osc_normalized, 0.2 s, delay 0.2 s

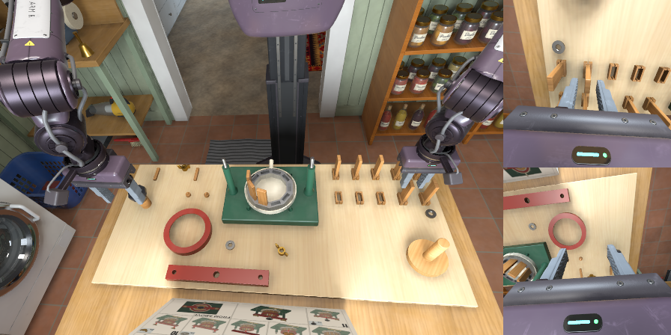R 546 -359 244, 0 0 -100, -4 -100 0, 65. L 411 320 98, 0 0 -100, -2 -100 0, 30. Base. Camera 832 -1 728, -60 -13 -79, -7 99 -11

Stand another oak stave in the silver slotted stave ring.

[0.000, 0.000, 0.000, 0.000, 0.000, 0.000, -0.18, -0.003, 0.000, 0.000, 0.000, 0.000, 0.000, 0.95, 0.000, 0.000, 0.000]
